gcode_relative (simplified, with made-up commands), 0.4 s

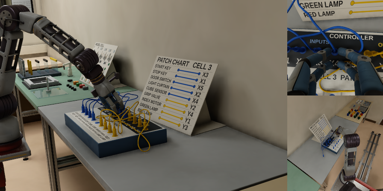R 760 -369 83, 45 4 -89, 9 -100 0, 13, tips 19 -15 146, 18 14 146, -18 13 146, -18 -13 146. Base. Camera 219 -1824 510, 41 88 -23, 90 -43 -6

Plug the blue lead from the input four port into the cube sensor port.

G91 G1 X-2.6 Y0.1 Z19.5 A0.5 B0.6 C-0.6 S18.5
